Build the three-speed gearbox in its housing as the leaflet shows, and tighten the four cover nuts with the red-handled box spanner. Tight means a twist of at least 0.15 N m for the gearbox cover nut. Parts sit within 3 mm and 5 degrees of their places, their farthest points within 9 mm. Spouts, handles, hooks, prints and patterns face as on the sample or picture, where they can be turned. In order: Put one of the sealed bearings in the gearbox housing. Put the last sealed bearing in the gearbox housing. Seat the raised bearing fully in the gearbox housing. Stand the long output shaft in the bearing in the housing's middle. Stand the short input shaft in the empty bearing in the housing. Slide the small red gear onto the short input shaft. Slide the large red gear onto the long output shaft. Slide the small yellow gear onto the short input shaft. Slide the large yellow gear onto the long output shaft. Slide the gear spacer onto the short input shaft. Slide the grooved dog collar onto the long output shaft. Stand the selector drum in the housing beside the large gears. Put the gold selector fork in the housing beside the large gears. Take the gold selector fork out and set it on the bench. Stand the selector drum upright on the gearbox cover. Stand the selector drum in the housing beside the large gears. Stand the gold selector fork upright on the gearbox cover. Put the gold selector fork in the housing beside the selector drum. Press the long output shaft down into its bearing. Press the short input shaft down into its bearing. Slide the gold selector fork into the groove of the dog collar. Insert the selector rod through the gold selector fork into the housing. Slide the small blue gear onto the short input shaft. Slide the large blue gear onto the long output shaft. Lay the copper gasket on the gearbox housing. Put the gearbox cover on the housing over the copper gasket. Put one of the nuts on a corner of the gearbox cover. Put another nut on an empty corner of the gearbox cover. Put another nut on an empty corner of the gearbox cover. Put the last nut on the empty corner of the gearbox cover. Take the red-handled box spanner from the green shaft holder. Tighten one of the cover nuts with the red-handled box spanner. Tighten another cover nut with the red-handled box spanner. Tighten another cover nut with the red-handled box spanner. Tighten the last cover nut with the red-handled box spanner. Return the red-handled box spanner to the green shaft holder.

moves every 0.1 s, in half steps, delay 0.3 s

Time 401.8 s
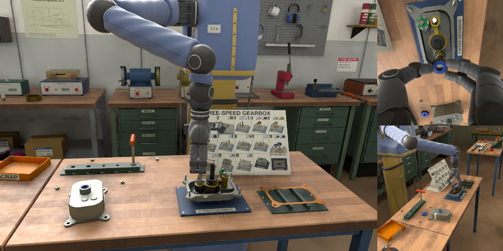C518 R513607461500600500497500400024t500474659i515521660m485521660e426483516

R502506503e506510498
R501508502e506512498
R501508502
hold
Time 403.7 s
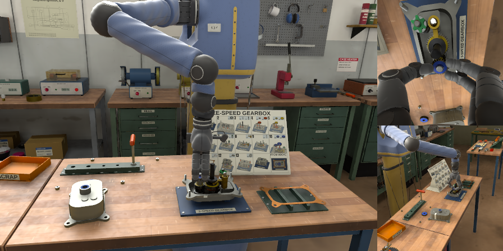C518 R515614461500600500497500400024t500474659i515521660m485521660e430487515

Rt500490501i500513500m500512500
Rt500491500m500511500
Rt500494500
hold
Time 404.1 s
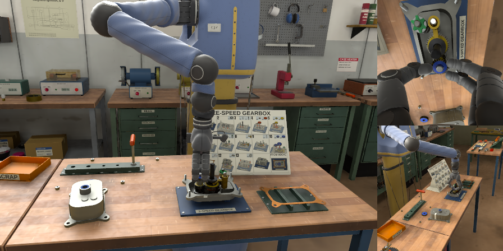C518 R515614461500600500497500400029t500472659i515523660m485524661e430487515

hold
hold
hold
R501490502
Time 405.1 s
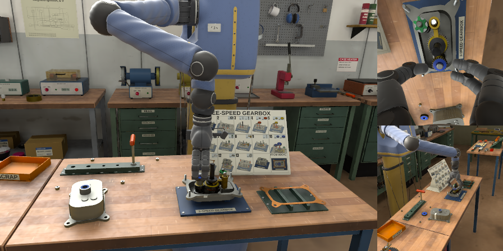C518 R514611462500600500498500400049t500463659i515535661m485535661e428485516

R383524528500446500500
R383524528500442500500
R381522529501438502500e427490549
R383520528501436502500e431486552
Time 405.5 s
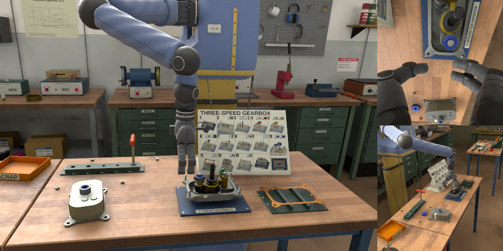C518 R498609465500600500519500402049t500463659i515535661m485535661e415481522

R384516527500434500500e434486552
R381518529501434502500e434490557
R382520531501434502500e440490555
R383516528500436500500
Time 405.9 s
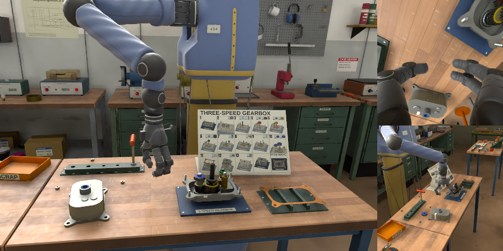C518 R472615471500600500561500421049t500463659i515535661m485535661e398479534

R383516528500440500500
R381520529501444502500e452494555
R383518528498450501500e454506554
R396524527498462501500e456524557
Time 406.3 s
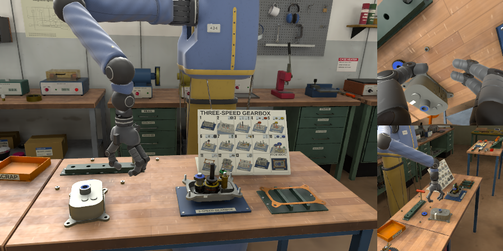C518 R446619476500600500591500459049t500463659i515535661m485535661e384475546

R415532524501476502500e471530540
R445528514501488502500
R477522505
R499510503498500501500
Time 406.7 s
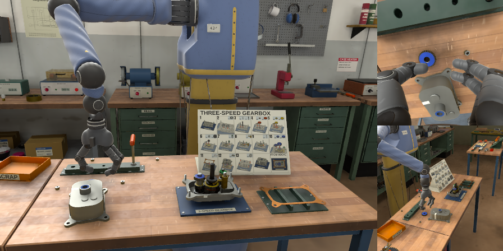C518 R420625482500600500600500494049t500463659i515535661m485535661e373476560

R504502502
hold
hold
hold
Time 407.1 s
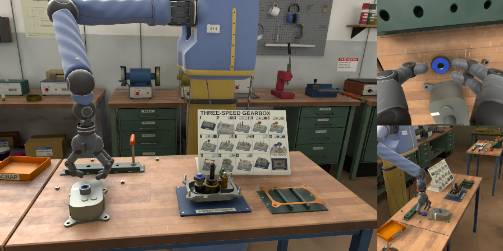C518 R413630484500600500600500500049t500463659i515535661m485535661e371479562

hold
hold
hold
hold
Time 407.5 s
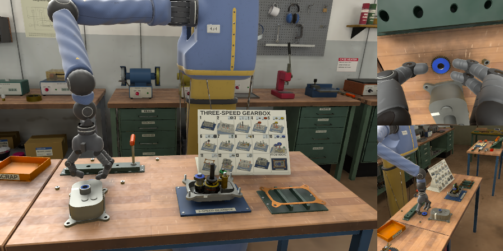C518 R413630484500600500600500500049t500463659i515535661m485535661e371479562

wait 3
R505506497
R507514493500498500500
R506518494
R503516498500500500500
R502510503
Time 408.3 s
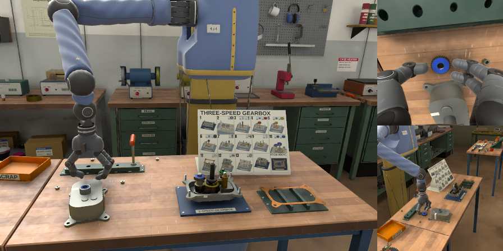C518 R413631483500600500600500500049t500463659i515535661m485535661e371480562

hold
R502498503
hold
hold
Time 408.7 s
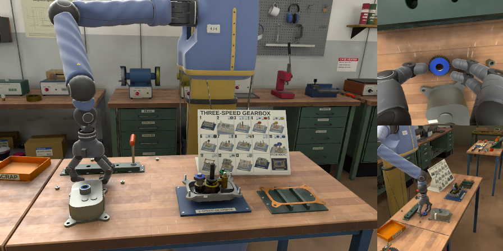C518 R414635482500600500600500500049t500463659i515535661m485535661e373482560

hold
R501496502t500505499i500495499m500495499
hold
R501496502i500496500
Rt500506500i500495500m500495500
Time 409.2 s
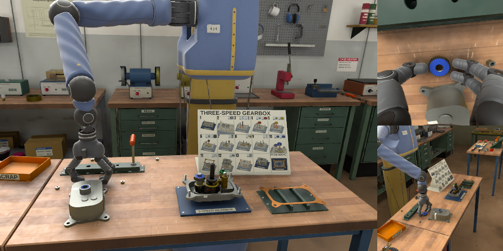C518 R414635482500600500600500500049t500463659i515535660m485535661e373482560

Ri500495500m500495500
Ri500495500m500495500
Rt500501499i500498499m500498499
Rt500506496i500494497m500494497
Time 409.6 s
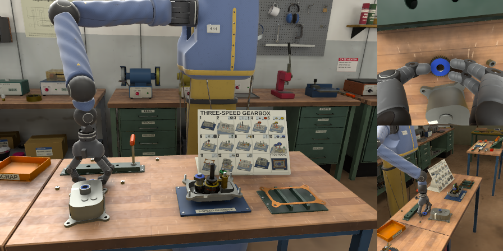C518 R414635482500600500600500500037t500470659i515529660m485529660e373482560

Rt500512494i500490495m500490495
Rt500514493i500489495m500489495
hold
hold
Rt500514494
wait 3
R501486502
R507472500500502500500
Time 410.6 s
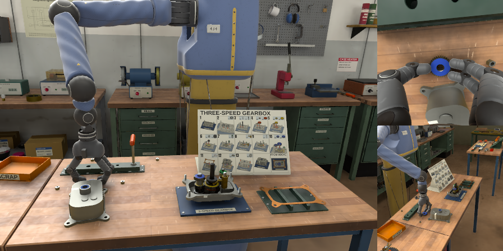C518 R414635482500600500600500500036t500469659i515528660m485528660e373482560

R531456497500510500500
R561446491500518500500e515486479
R590444485500528500500e527486464
R610450479500534500500e538494452
R616460480500540500500e547502444
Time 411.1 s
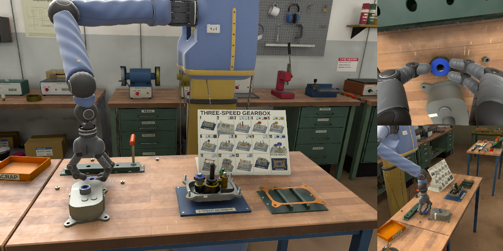C518 R416631482500600500600500497036t500470659i515528660m485528660e373480560

R619464478500544500500
R617466479500546500500
R617466479502546499500
R616464477502546499500e562504441
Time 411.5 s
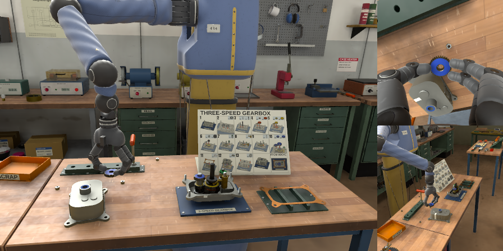C518 R438621478500600500596500473036t500470659i515528660m485528660e379478551

R619464478500548500500e566500440
R620462480500548500500e567504445
R619460478499548498500e571506444
R617462479499546498500e572508449
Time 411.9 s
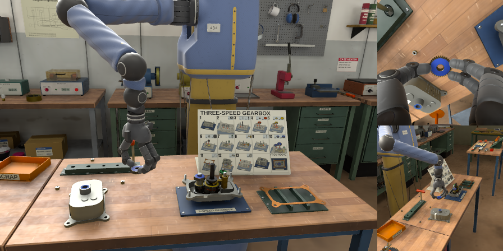C518 R462614472500600501581500441036t500470659i515528660m485528660e392479539

R617458479500542500500e576504451
R617456479500538500500e583498448
R614460481500532500500e590474447
R601464483499522498500e581464455
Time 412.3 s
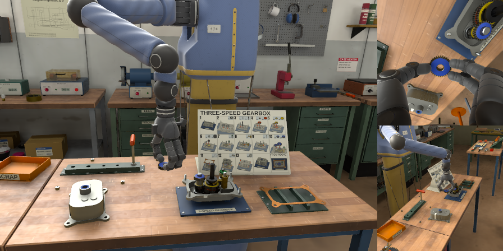C518 R488607467500600500555500417036t500470659i515528660m485528660e407480527

R580466484497514499500
R551484494
R523502499
hold
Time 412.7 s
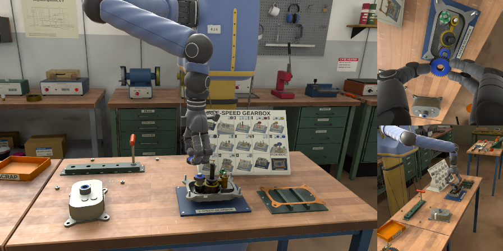C518 R512599463500600500534500406036t500470659i515528660m485528660e425474516

hold
hold
R505496504500500500500
hold
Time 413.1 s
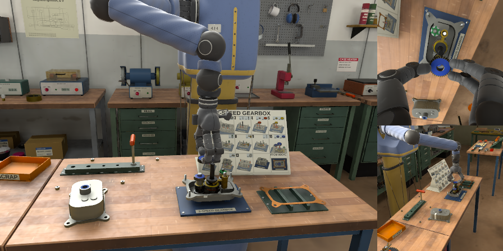C518 R518598461500600500531500405036t500470659i515528660m485528660e430474514

hold
R501496502
hold
hold
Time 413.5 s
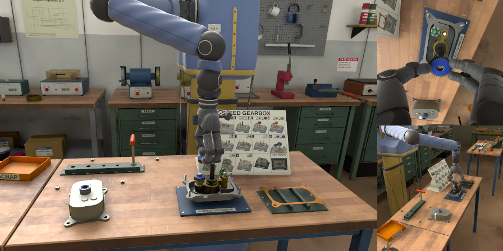C518 R519598461500600500531500405036t500470659i515528660m485528660e431474514

hold
R513496506
R525498510501502502500
R531500511
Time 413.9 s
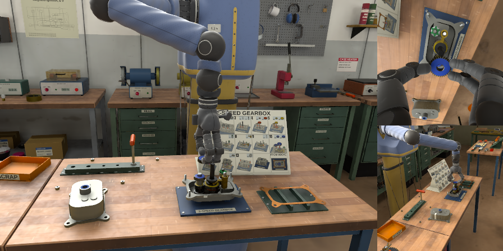C518 R519598461501600500531500405036t500470659i515528660m485528660e430474514

R526502511
R517502508
R508504505
R502504503
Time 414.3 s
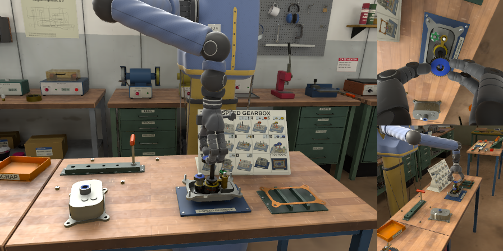C518 R523598462500600500531500405036t500470659i515528660m485528660e434475512

R502506503
R502508503
R502508503
hold
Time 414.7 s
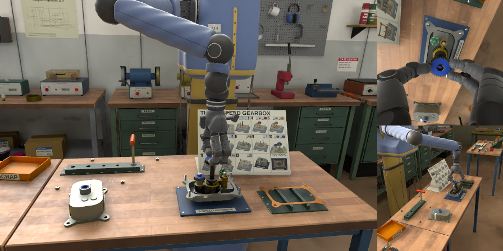C518 R524600463500600500531500405036t500470659i515528660m485528660e435476512

hold
hold
hold
hold
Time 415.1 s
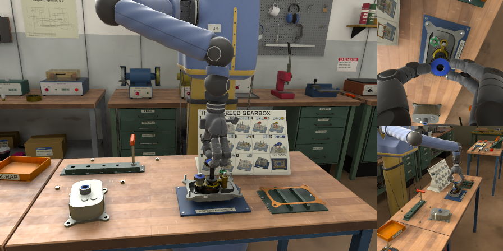C518 R525601463500600501531501405036t500470659i515528660m485528660e435477512

R504520502e508514497
R504542502499500498500e506524498
R504550502
R501542502
R502532503
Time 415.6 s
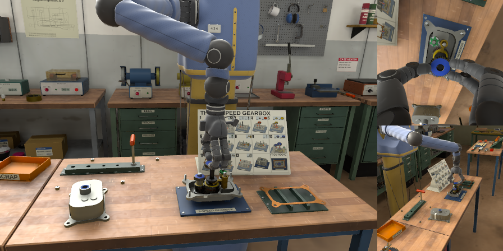C518 R525605463500600501531500405036t500470659i515528660m485528660e436478512

R502516503498500501500
R502504503
hold
R501496502t500515493i500489496m500489496
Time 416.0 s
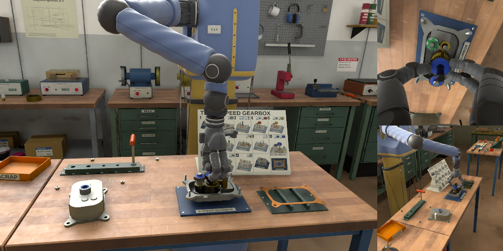C518 R525614463501600500531500405036t500470659i515528660m485528660e437484512

hold
hold
hold
Rt500507497i500494498m500494498
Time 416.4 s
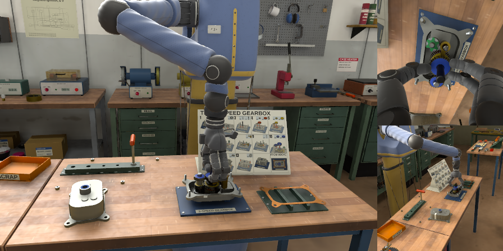C518 R525614463500600500531500405036t500470659i515528660m485528660e437485512

Rt500499500i500499500m500499500
Rt500498500i500501500m500502500
Rt500497500i500503500m500503500
Rt500496500i500505500m500505500
Rt500493504i500512509m500511509
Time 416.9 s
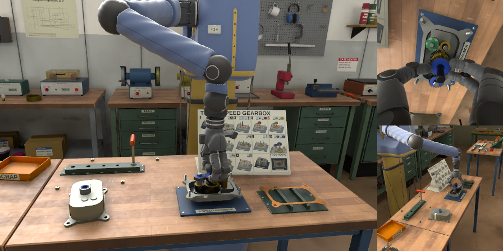C518 R525614463500600500531500405036t500469659i515528661m485528661e437485512

Rt500488513i500513515m500513515
Rt500480516i500521515m500521515
hold
hold
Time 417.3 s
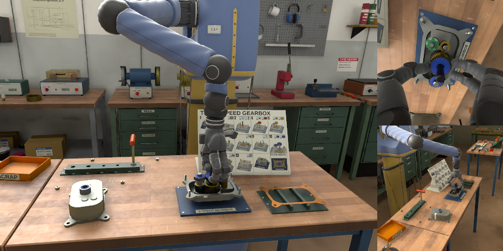C518 R525614463500600500531500405051t500464662i515537666m485537666e437485512

Ri500503501
hold
Rt500499499
Rt500499500
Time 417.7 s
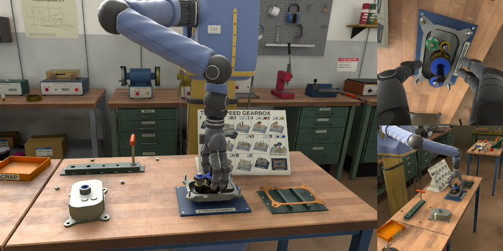C518 R525614463500600500531500405087t500445677i515554678m485554678e437485512

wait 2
R504490502
R502476503
R501450502
R501422502
R521422503e508460495
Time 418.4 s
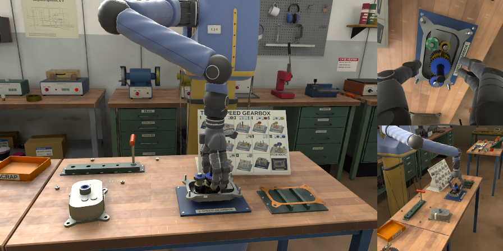C518 R525614463500600500531500405088t500444676i515555678m485555678e437484512

R556450502500502500500e543476482
R592486502501504502500e580506472
R619512499501508502500e603522472
R630522499500510500500e613528472
